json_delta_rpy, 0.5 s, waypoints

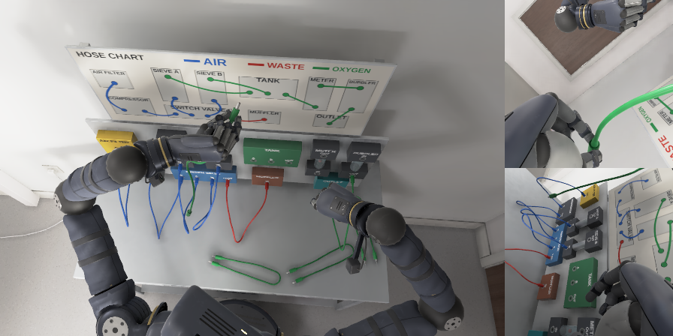R 428 -216 552, 36 -10 -93, 28 96 0, 26, tips 15 19 124, 15 75 125, 7 43 74, -10 40 66, -21 39 60. L 484 35 801, 94 -35 1, 35 94 0, 0, tips 15 -37 124, 16 -59 125, 7 -45 63, -10 -43 56, -22 -41 51. Base. Camera 95 -91 1442, 41 9 -91, 20 -98 -1

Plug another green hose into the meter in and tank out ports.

{"right": {"position": {"x": -15.6, "y": -7.0, "z": -5.5}, "rotation": {"roll": -0.6, "pitch": -2.4, "yaw": 24.3}, "grip": 0.26, "thumb": {"thumb_x": -0.2, "thumb_y": 0.0, "thumb_z": 0.0}, "index": {"index_x": 0.2, "index_y": -0.4, "index_z": -0.1}, "middle": {"middle_x": 0.0, "middle_y": 0.3, "middle_z": -0.7}, "ring": {"ring_x": 0.0, "ring_y": 0.0, "ring_z": 0.1}, "little": {"little_x": 0.5, "little_y": 0.4, "little_z": 0.1}}, "left": {"position": {"x": 0.1, "y": -0.1, "z": 0.2}, "thumb": {"thumb_x": 4.0, "thumb_y": -28.0, "thumb_z": -12.0}, "index": {"index_x": 5.5, "index_y": 30.4, "index_z": -15.8}, "middle": {"middle_x": 0.0, "middle_y": -0.1, "middle_z": 0.0}, "ring": {"ring_x": -0.4, "ring_y": 0.5, "ring_z": -0.2}, "little": {"little_x": 0.8, "little_y": 0.9, "little_z": 0.6}}}
